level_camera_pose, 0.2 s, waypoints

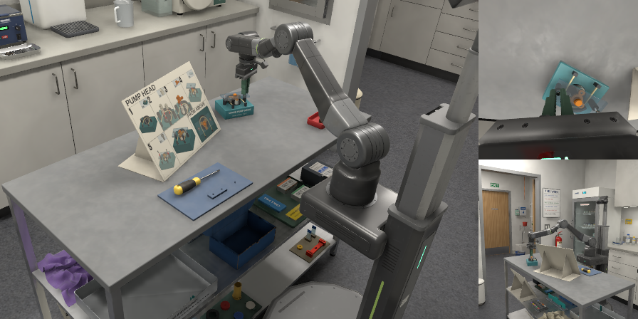R 74 807 1790, 0 100 1, -52 0 -85, 8. Base. Camera 901, 3 54 84, 100 -6 0
R518702698500600501448500415008 B500500500

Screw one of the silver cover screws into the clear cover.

R518702697500600500412500453000
